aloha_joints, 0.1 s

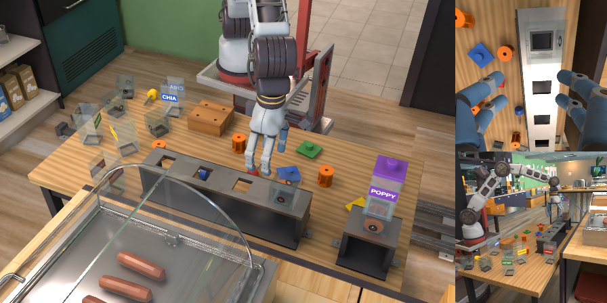R joints -35 36 76 -1 68 30, 838 370 188, 1 -1 -100, 100 10 1, 69, tips 18 -43 147, 18 42 146, -18 42 146, -18 -43 146. Torso joints 323. Base. Camera 1538 699 865, -65 -40 -65, -52 86 -1
[-0.614, 0.629, 1.326, -0.013, 1.186, 0.522, 0.54, 0.018, -0.043, 0.147, 0.018, 0.042, 0.146, -0.018, 0.042, 0.146, -0.018, -0.043, 0.146, 0.323, 0.000, 0.000, 0.000]

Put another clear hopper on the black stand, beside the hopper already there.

[-0.552, 0.530, 1.529, -0.012, 1.082, 0.510, 0.56, 0.018, -0.043, 0.147, 0.018, 0.043, 0.146, -0.018, 0.044, 0.146, -0.018, -0.044, 0.146, 0.323, 0.000, 0.000, 0.000]
